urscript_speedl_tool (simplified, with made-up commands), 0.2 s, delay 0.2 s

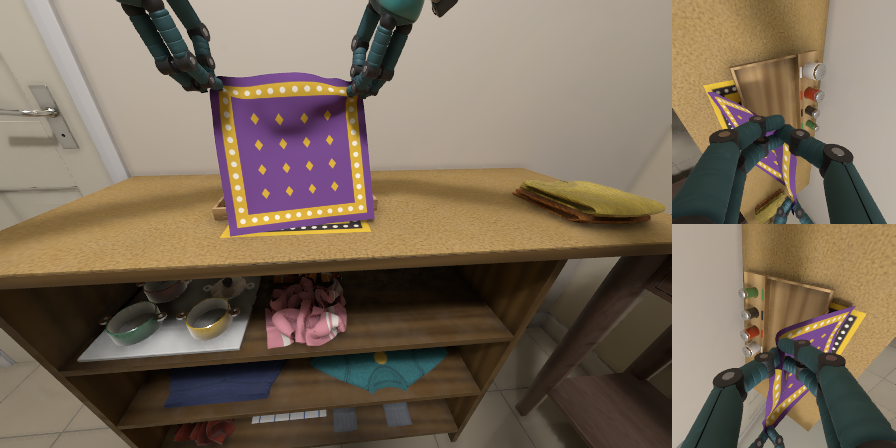R 36 -22 403, -29 84 45, 29 53 -80, 0, tips 0 -8 146, 12 2 147, -12 3 148. L -181 -30 377, 16 83 53, 4 -54 84, 0, tips 0 2 143, 12 -8 144, -12 -6 146. Base. Head 0 29. Camera 1044, 0 48 88, 100 0 0

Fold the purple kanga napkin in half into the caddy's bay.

right: speedl(in_tool([0.043, -0.056, 0.142, 0.20, 0.03, -0.05]), a=5)
right: rq_move(255)
right: set_thumb([0.000, 0.000, 0.000])
right: set_index([0.000, 0.000, 0.000])
right: set_middle([0.000, 0.000, 0.000])
left: speedl(in_tool([0.043, 0.053, 0.143, -0.20, 0.04, 0.06]), a=5)
left: rq_move(255)
left: set_thumb([0.000, 0.000, 0.000])
left: set_index([0.000, 0.000, 0.000])
left: set_middle([0.000, 0.000, 0.000])
set_base([0.000, 0.000, 0.00])
set_head([0.00, 0.00])
